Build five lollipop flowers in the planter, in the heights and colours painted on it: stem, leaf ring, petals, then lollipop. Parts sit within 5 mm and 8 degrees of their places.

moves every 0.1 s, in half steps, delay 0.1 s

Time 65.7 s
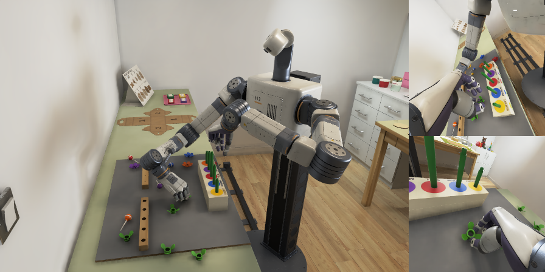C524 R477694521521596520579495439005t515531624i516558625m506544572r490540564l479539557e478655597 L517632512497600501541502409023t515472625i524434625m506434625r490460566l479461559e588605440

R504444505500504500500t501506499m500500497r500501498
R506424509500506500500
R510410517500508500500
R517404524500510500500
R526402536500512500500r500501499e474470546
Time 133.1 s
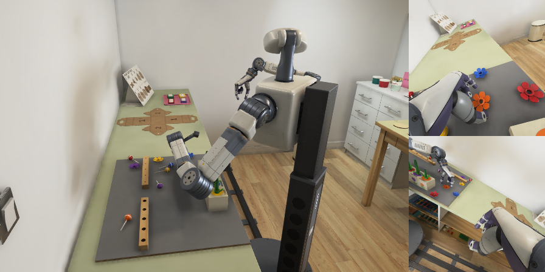C524 R554632689503598480401500484017t515524625i515570625m506543574r490540566l479539560e653606688 L477690597531594513530503405042t515492624i515415626m507456574r490460566l479461559e492656490

hold
L498510499t500496500i500503500
L498522499500500497500
L500526500t500496500i500503500
L500520500t500496500i500504500
L500514500i500504500
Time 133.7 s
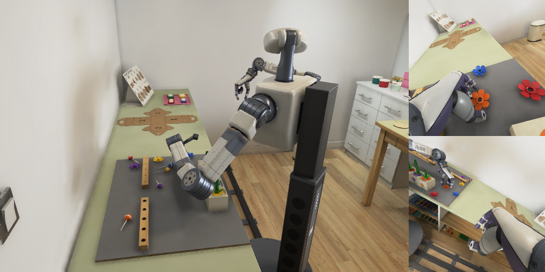C524 R554632689503598480401500484017t515524625i515570625m506543574r490540566l479539560e653606688 L476694597532594513529503404036t515488624i515418626m507456574r490460566l479461559e493657490

Lt500497500i500505500
Lt500496500i500505500
Li500506500
Lt500496500i500506500
Lt500495500i500507500
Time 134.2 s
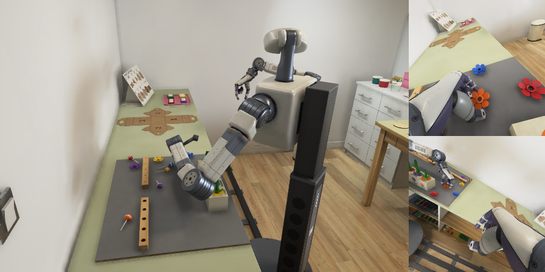C524 R555632689503598480401500484017t515524625i515570625m506543574r490540566l479539560e653606688 L476695597532594512530503404030t515486624i515426626m507456574r490460566l479461559e494657490

Lt500499500i500503500
Lt500494500i501506499m500500499r500500499
Lt500490499i501508498m500500497r500500497l500500498
L500500500
L500494500i501508499m500500497r500500497l501500497
L500480500502504501500i501507499m500500497r500500497
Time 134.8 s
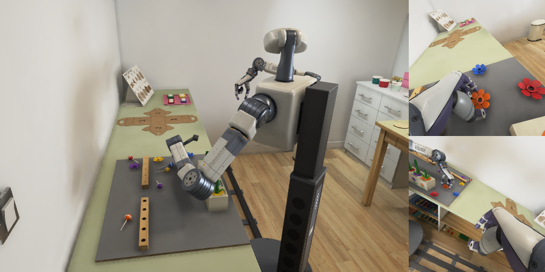C524 R555632689503598480401500484017t515524625i515570625m506543574r490540566l479539560e653606688 L476695597532594512530503404028t515486625i515429625m507456571r491460563l479461558e494657490

L500462500502508501500t501494499i501505499m500500497l501500497
L504444498500514500500i500505499m500500497r499499498l500499498
L509424494500520500500
L517410487500528500500
L525404479500534500500
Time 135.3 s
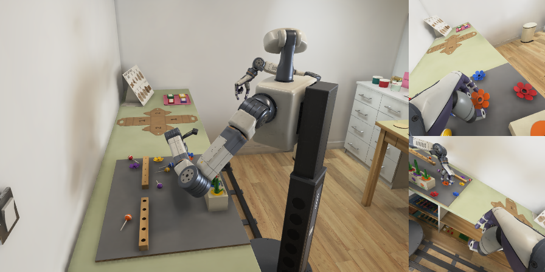C524 R554632689503598480401500484017t515524625i515570625m506543574r490540566l479539560e653606688 L477684596532594510520503402028t515485624i515428626m507456567r490459560l479460554e489654491

L537406470498536499500e474470501
L547412462498538499500t500493500i501507499m500500501l500499500
L558426453500538497500t500492500i501508499m499500500
L564438445501536498500t500491499i501509498m500500499r500499499l500499499
L566456442501532498500t500490499m500500498r500499498l500499498
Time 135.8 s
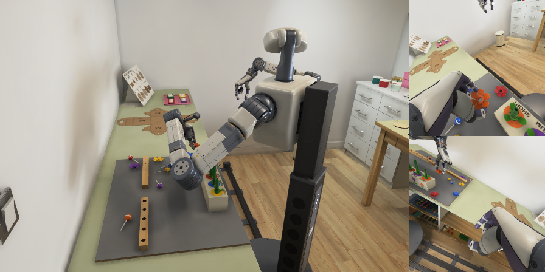C524 R554632689503598480401500484017t515524625i515570625m506543574r490540566l479539560e653606688 L488661588534594499489503401028t515485625i515428626m507456567r490459560l479460554e483645490

L562478448498528499500i501509498m500499498
L548496461498520499500m500499498r500499498
L529506477498512499500l500500499
L515512486500508497500t500492499i501508499
L506512495t500495499i501505499m500501501l501500500
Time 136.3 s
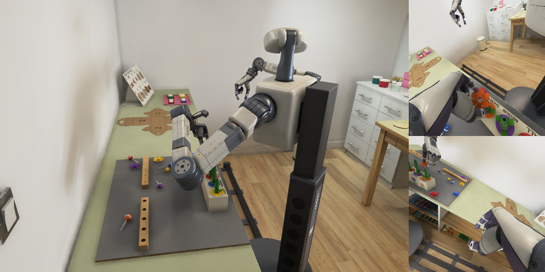C524 R555632689503598480401500484017t515524625i515570625m506543574r490540566l479539560e653606688 L501656576533594492468503405028t515485625i515429625m506455564r490457557l478459552e484641482

L503514500500502500500m500501502r500501502l501501502
L500514500500502500500t501494499m500501503
L500512500r500501502l500501502
L500510500
Lt500493499i501507499
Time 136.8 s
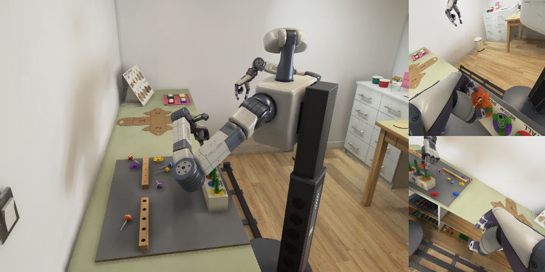C524 R555632689503598480401500484017t515524625i515570625m506543574r490540566l479539560e653606688 L502659575533594491466503406028t515485624i515428625m506456567r490458559l479460554e485642482

Lt500492499i501508499m500500499
L500500500t500491500r500499499l501499499
Lt500490499i501509498m500499498r500499498
Lm500499498l500499498
L500502500t500495499i500506499l500500499
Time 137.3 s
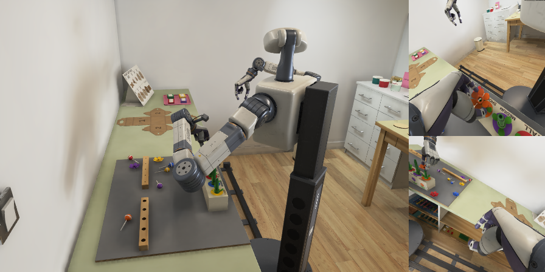C524 R554632689503598480401500484017t515524625i515570625m506543574r490540566l479539560e653606688 L502660575533594491466503406027t515484624i515428625m506456566r490458559l479459553e486642481

L500504500499500502500m500500501r500500501l500500501
L500508500m500501502r500501502l501501502
L500510500500500503500t501493499i501506499
L500512500t501492500i501507499
L500512500t501491500i502508499r500500499l500500499
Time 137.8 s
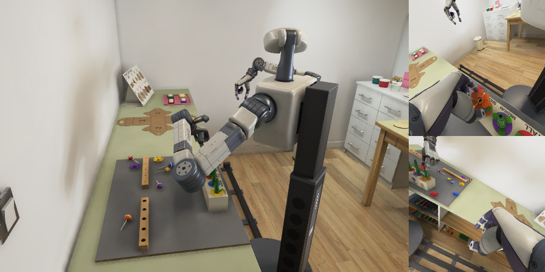C524 R554632689503598480401500484017t515524625i515570625m506543574r490540566l479539560e653606688 L502661575532594491466503406028t515485624i514428625m506456567r490459560l479460554e486642481

L500512500i501509498m500499499r500499498l500499499
L500510503i501508499m500499498l500499498
L500508503t500495499i500506499m500500499l500499500
Lm500501501r500500501l500500501
Lr500501502
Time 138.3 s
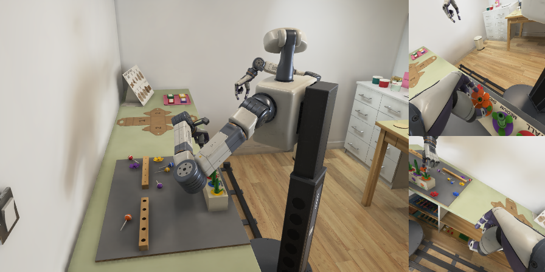C524 R554632689503598480401500484017t515524625i515570625m506543574r490540566l479539560e653606688 L502664575532594491466503406028t515485625i515428625m506455565r490458558l478459553e487643481

Lm500500502
hold
Lt500496500i501504500
L500500500t500499500i500501500m500500499
L500498500t500501500i500499500
L500494500t500503500i500497500
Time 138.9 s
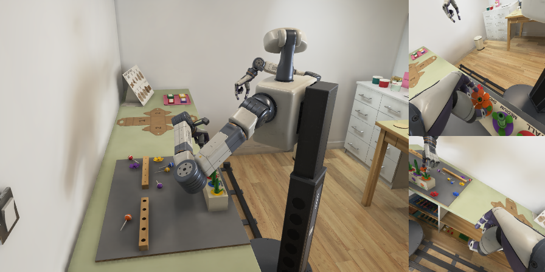C524 R555632689503598480401500484017t515524625i515570625m506543574r490540566l479539560e653606688 L502664575532594491466503406028t515486624i515428626m507456567r490459560l478459554e487643481

L500492500t500505500i500494500
L500490500t500505500i500491500m500501504r500500502l500500502
L498488499t500499500i500494500m500500506r500501504
L498486499498498499500m500500506r500501505
L496486499r500501503l500500502
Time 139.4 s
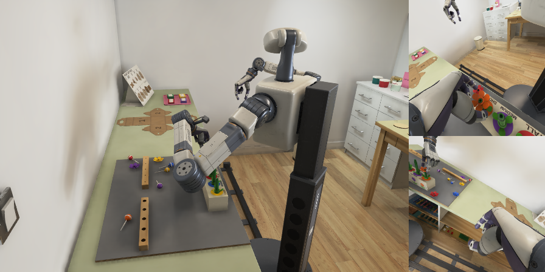C524 R555632689503598480401500484017t515524625i515570625m506543574r490540566l479539560e653606688 L502662575532594491466502406036t515489624i515419626m507457571r490459563l478459556e486643481

L486486499500494500500m500500502r500500502
L471486496500490503500
L442484488501480506500l501502503
L416484476501472506500
L405488464503466507500
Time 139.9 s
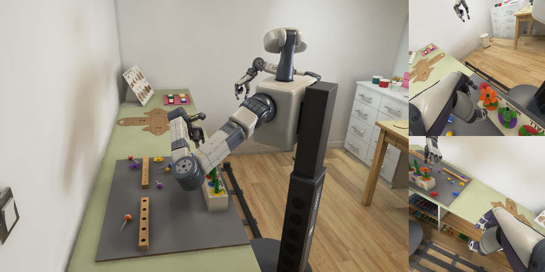C524 R554633689503598480401500484017t515524625i515570625m506543574r490540566l479539560e653606688 L493658574530595494476502403034t515487624i515419626m507457574r490460566l479460559e485639479

L405492454501464508500
L411496446499462509500e527442435
L419498442500464507500
L432500444500468507500
L442502444500470507500e536466457
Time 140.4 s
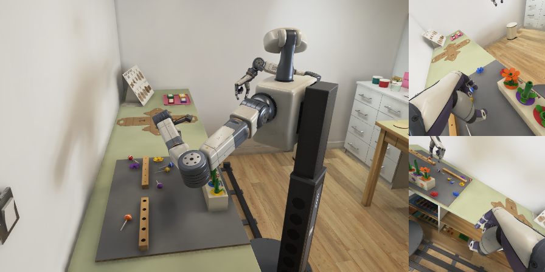C524 R554632689503598480401500484017t515524625i515570625m506543574r490540566l479539560e653606688 L470656561525597504508502400034t515487624i515419626m507457574r490460566l479461560e491625464

L446504441498468506500e545510468
L446506434497466508500e552542479
L445508426497464508500e556550484
L447510423497462508500e557548486
L450512422495462506500
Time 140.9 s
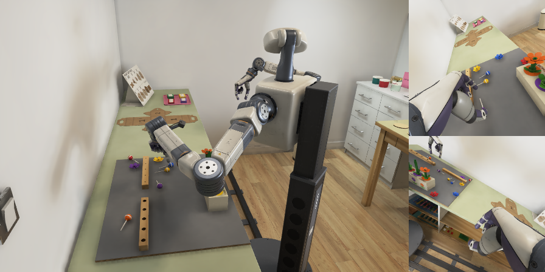C524 R554632689503598480401500484017t515524625i515570625m506543574r490540566l479539560e653606688 L457657546518598509534502406034t515487624i515419626m507457574r490460566l479461560e503627456

L453512422494464505500
L454514420494464505500
L457518420494462508500
L458520418494462508500
L458522418494462505500
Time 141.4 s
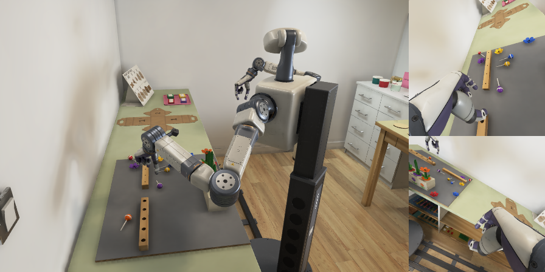C524 R554633689503598480401500484017t515524625i515570625m506543574r490540566l479539560e653606688 L443661524508599509566502425034t515487624i515419626m507457574r490460566l479461560e516637454

L458526418492464504500
L458530418492464504500e525508496
L458536418492462504500e522508496
L457544420492462504500e517510500
L458556425492464504500
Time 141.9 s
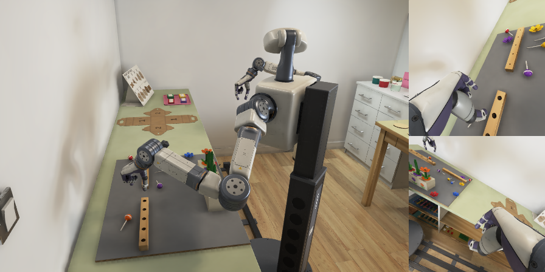C524 R554633689503598480401500484017t515524625i515570625m506543574r490540566l479539560e653606688 L432669502502600505587501451034t515487624i515419626m507457574r490460566l479461560e523640453

L462566436493466503500
L473566456493472503500
L482560477496478502500
L491544491496486502500
L497530498
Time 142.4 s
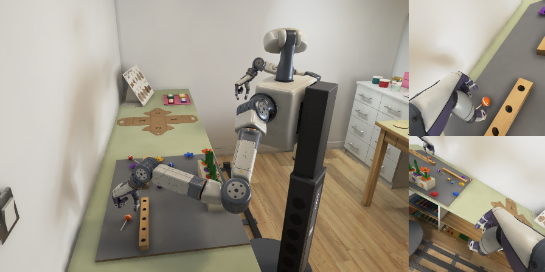C524 R554632689503598480401500484017t515524625i515570625m506543574r490540566l479539560e653606688 L425685489500600501597500474034t515487624i515419626m507457574r490460566l479461560e525645455

L500516500
L500510500
hold
hold
Lt500499500i500501500
L500504500501500498500t500495500i500505500
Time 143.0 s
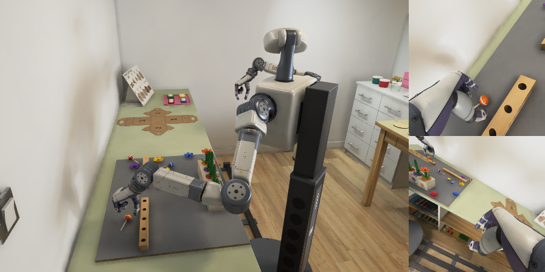C524 R554632689503598480401500484017t515524625i515570625m506543574r490540566l479539560e653606688 L424688489499600500597501476034t515487624i515419626m507457574r490460566l479461560e526646456

L500510500
L500516500t500496500i501506500
L502520501t500496500i501507500
L502522501t500496500i500506500
L500522500500498500500t500496500i500506500
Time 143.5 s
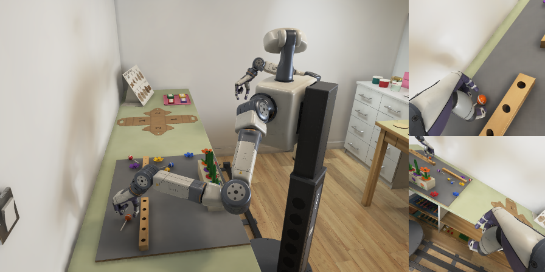C524 R554632689503598480401500484017t515524625i515570625m506543574r490540566l479539560e653606688 L425691489500600500597500475024t515481624i515428626m507457574r490460566l479461560e526647457

L498516499t500496500i500506500
L500510500t500496500i500507500
Lt500496500i500507500
Lt500495500i500507500
Lt500495500i501507500
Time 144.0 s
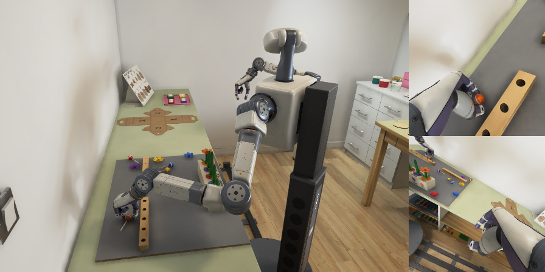C524 R554632689503598480401500484017t515524625i515570625m506543574r490540566l479539560e653606688 L425694489500600500597500476014t515476625i515437626m507457574r490460566l479461560e526649458

Lt500497499i501505498
Lt500493498i501509497m500500498r500500498l500500498
Lt500491498m500500497r500500497
Lt501489498i501509498m500500497l501500497
L500496500t501490498m500500497r500500497
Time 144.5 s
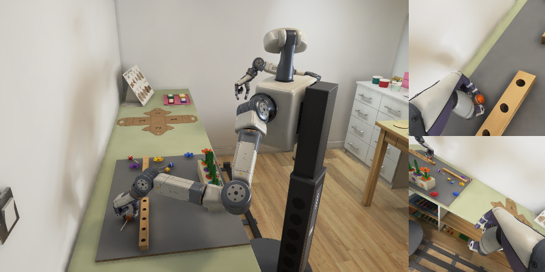C524 R554632689503598480401500484017t515524625i515570625m506543574r490540566l479539560e653606688 L425694489500600500597500476013t515475624i515439626m507456572r491460563l479461558e526649458

L500492500t501491498m500500497r500500497l501499497
L500480500503502500500
L502464501506506499500m500500497r499500497l500500498
L505444504510508497500m500500497l500500498
L509426509516512494500
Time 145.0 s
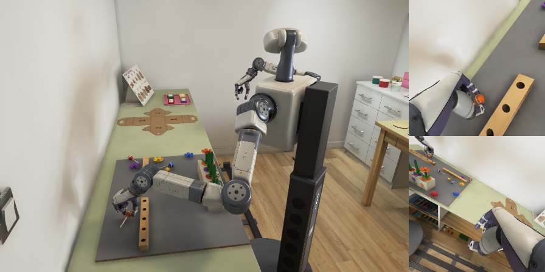C524 R554632689503598480401500484017t515524625i515570625m506543574r490540566l479539560e653606688 L425689489501600503597500474012t515475624i515439626m507456567r490460560l479461554e526647457

L515412521523516492500m500500497r500499498l500499498
L523406536527520490500
L530410551528520488500
L533420563529522487500
L536430573528522485500m500499499r500498499l500499499e477488501
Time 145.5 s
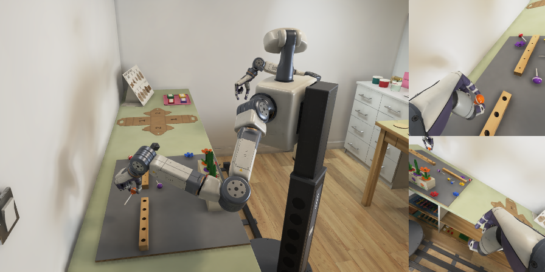C524 R555632689503598480401500484017t515524625i515570625m506543574r490540566l479539560e653606688 L431666499510597524591500459012t515475624i515439626m507456564r490459557l479460552e523643454

L537440578529522484500e476490502
L539448582530522482500e474494506
L538456584528522481500
L541462586527524480500
L543466588527524480500
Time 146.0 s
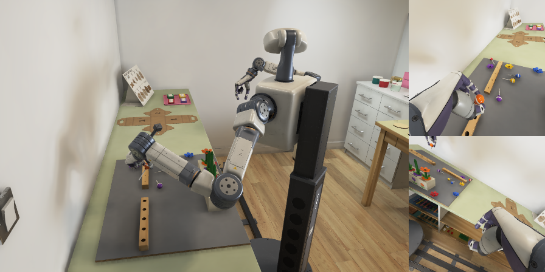C524 R555632689503598480401500484017t515524625i515570625m506543574r490540566l479539560e653606688 L441652520531585543581500442013t515475624i515439626m507455563r490457556l478459551e517641455

L544470586525522479500
L547474586525522479500
L550480585525522476500
L552484585523522475500e476504517
L560486585521522474500
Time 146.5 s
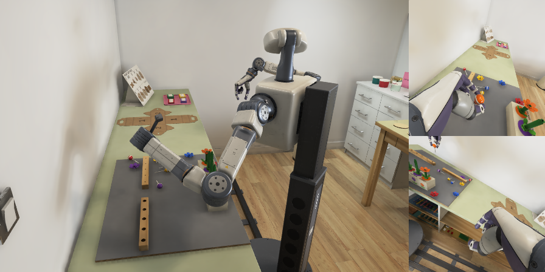C524 R555632689503598480401500484017t515524625i515570625m506543574r490540566l479539560e653606688 L453645541553569550569500428013t515475624i515439626m507455563r490457556l478459551e509642460

L564490583520522475500
L572494581519522474500
L577496578520522472500
L585500571518520471500
L593504562515520472500
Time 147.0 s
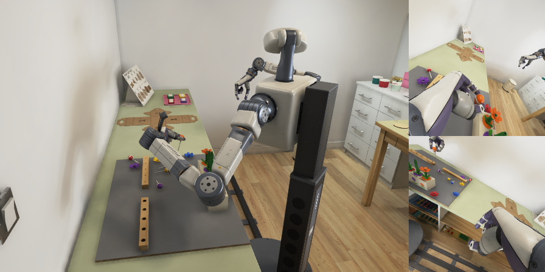C524 R554632689503598480401500484017t515524625i515570625m506543574r490540566l479539560e653606688 L471641562576545547553500415013t515475624i515439626m507455563r490457556l478459551e505647466

L599508551514520473500
L602514539513520475500
L586518525508516479500
L558518512506510485500
L532516503503506492500
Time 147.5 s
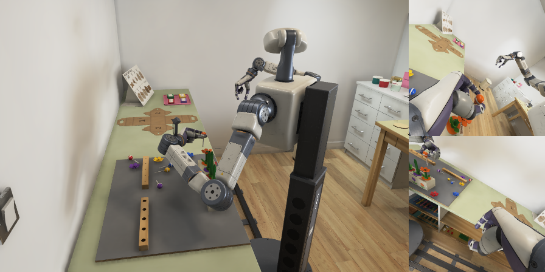C524 R555632689503598480401500484017t515524625i515570625m506543574r490540566l479539560e653606688 L498643575592519535536499407013t515475624i515439626m507455563r490457556l478459551e511657473

L514514501502502497500
L504510501
L500508500
L498506499
L498508499
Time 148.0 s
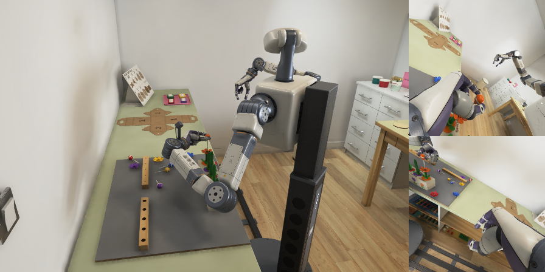C524 R554632689503598480401500484017t515524625i515570625m506543574r490540566l479539560e653606688 L501646575593516534535500406013t515475624i515439626m507455563r490457556l478459551e514660473

L500506500
hold
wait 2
L499502502498500499500
L499504502497500498500
L499508502
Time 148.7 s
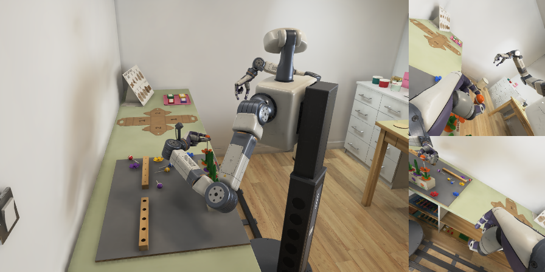C524 R555632689503598480401500484017t515524625i515570625m506543574r490540566l479539560e653606688 L501647575593516534535500406013t515475624i515439626m507455563r490457556l478459551e515660473

L499510502
L500512500
L500512500
L500500500
hold
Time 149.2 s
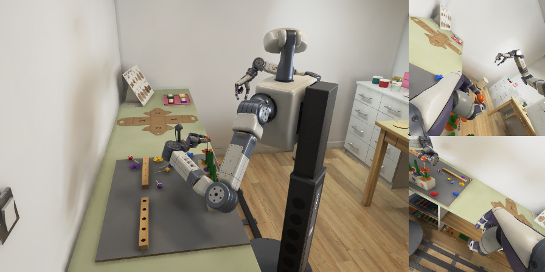C524 R555632689503598480401500484017t515524625i515570625m506543574r490540566l479539560e653606688 L501649575593515534535499406013t517475624i515439626m507455563r490457556l478459551e515660474

hold
hold
hold
hold
L500496500
